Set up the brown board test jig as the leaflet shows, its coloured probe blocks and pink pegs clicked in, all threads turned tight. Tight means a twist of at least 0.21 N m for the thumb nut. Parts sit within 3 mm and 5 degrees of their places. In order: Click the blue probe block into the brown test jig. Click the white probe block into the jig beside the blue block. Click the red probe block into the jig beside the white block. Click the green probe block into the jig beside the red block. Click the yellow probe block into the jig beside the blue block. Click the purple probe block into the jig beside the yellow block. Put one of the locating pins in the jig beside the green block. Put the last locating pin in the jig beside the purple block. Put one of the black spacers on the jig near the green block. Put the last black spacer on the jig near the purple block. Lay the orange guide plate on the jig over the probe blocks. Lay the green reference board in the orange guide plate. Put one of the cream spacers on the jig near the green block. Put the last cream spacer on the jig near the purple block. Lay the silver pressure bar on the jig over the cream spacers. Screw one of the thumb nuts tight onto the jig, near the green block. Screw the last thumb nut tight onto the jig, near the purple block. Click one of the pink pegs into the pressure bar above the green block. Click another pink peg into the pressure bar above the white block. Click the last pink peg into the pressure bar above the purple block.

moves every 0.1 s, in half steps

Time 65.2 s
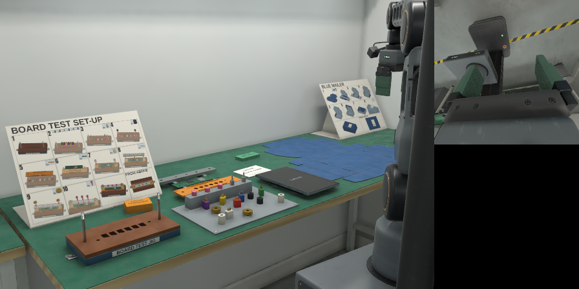C514 R618534537501600500585499553094e598492456

hold
B504500495
B516500482
B531499465
R500502506 B543498450
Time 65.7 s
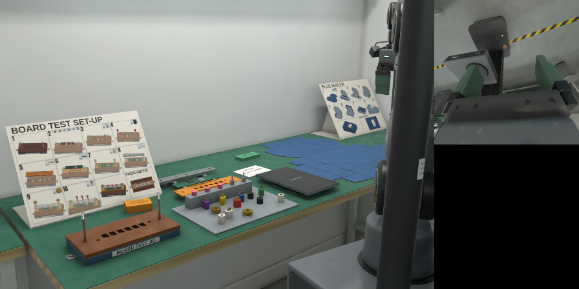C514 R621534544501600500588499547094e596492462

B552497441
B556497437
B555497439
B550497445
B540498456
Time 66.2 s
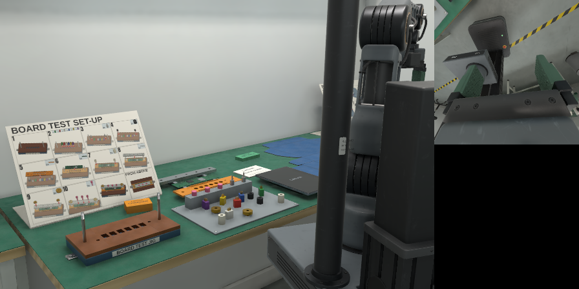C514 R633534563501600500597499525094e590492489

B527499472
R499498496 B513500489
B506500507
B510500526
R498500504 B517500543
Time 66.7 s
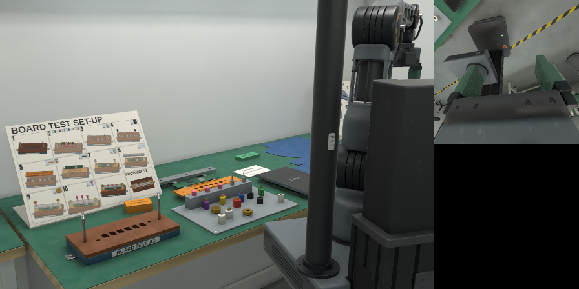C514 R630533571501600500596499527094e588492498

B523501556
R497500500 B525501562
B525501560
B522501553
B516501539
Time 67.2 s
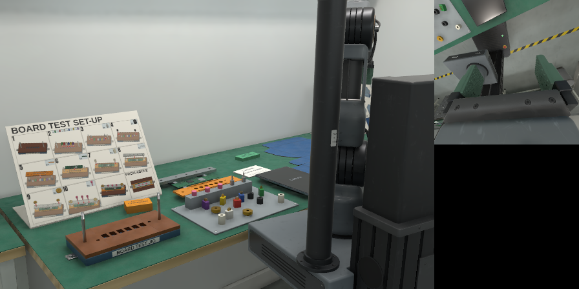C514 R604534590501600500589499546094e579492509

B509500520
hold
R504500499
hold
hold
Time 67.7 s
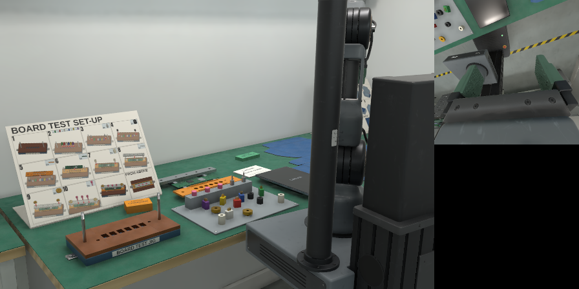C514 R602534592501600500588499548094e577492511

hold
hold
R487492498500494500460
R472486493500488500460
R444494485500476500460
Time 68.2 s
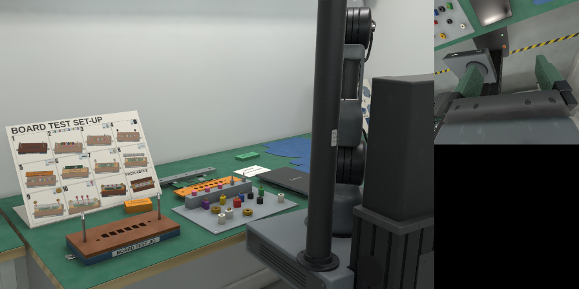C514 R598532590501600500584499554094e576492510

R423508480500464500500
R412518479500460500460
R411524477499460501460
R414528478499460501465
R412532476500460500500
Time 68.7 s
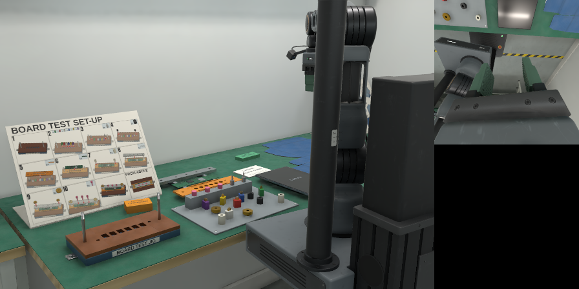C514 R574538584501600500558499581049e574492501

R412536476501460501500
R414540478500460503500
R415544479499462501500
R416546481499464501500
R418550479499464501500
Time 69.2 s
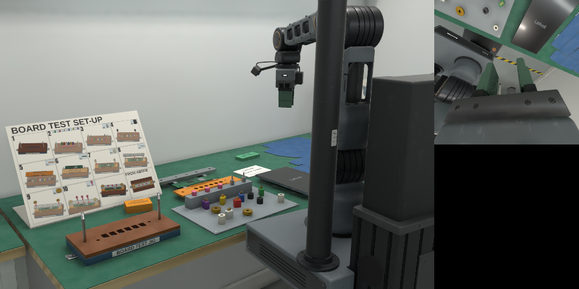C514 R550550579501600500526500597036e576492498

R422554481500464503500
R423560480500464503500
R427564481500466500500
R432570483500470500500
R436578485500472503500
